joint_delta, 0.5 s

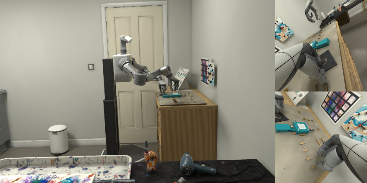R joints 33 70 -39 134 56 -62 31, 547 -247 1023, 0 0 -100, 81 59 0, 21, tips 16 32 134, 26 69 136, 7 69 136, -11 43 71. L joints 30 67 -62 135 44 -39 16, 462 149 918, 6 -13 -99, -45 88 -15, 14, tips 16 -29 122, 18 -72 123, 7 -47 80, -11 -43 72. Torso joints 796. Base. Camera 313 -2492 1437, -5 98 -18, 100 4 -4

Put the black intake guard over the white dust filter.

R500500500500500500500501t500500501i500500500m500500500r500500500 L486482492479482508491499t500500500i500500501m500500500r500500500 B500500500
